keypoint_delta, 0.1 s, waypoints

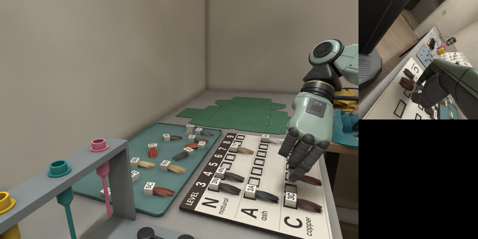R 243 287 479, -27 95 12, -41 0 -91, 10, tips 19 36 148, 21 77 150, 8 53 76, -14 51 67. Base. Camera 1149, -1 32 95, 100 3 0

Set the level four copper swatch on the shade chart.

R498512499499499493506499513t501516496i502484495m500500500r500500500
